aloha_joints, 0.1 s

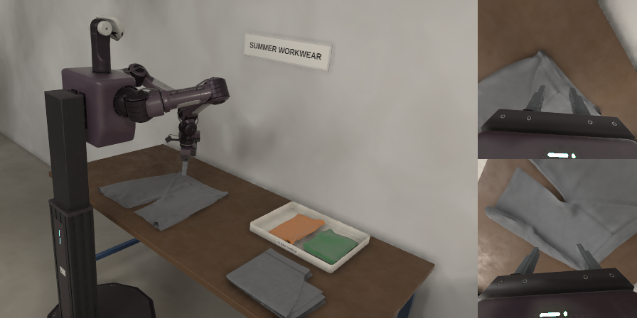R joints 105 29 -127 113 -59 4 35, 395 -128 978, -5 -1 -100, 71 70 -4, 74. L joints 95 5 -125 62 -59 16 15, 594 60 964, 7 1 -100, 69 -72 4, 47. Torso joints 854. Base. Camera -808 -1480 1757, 71 60 -36, 67 -74 8
[1.659, 0.079, -2.188, 1.077, -1.026, 0.280, 0.264, 0.43, 1.831, 0.514, -2.211, 1.973, -1.034, 0.065, 0.608, 0.67, 0.854, 0.000, 0.000, 0.000]

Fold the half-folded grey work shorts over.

[1.650, 0.047, -2.212, 1.100, -0.975, 0.244, 0.197, 0.45, 1.805, 0.480, -2.225, 2.071, -1.005, -0.020, 0.574, 0.73, 0.855, 0.000, 0.000, 0.000]
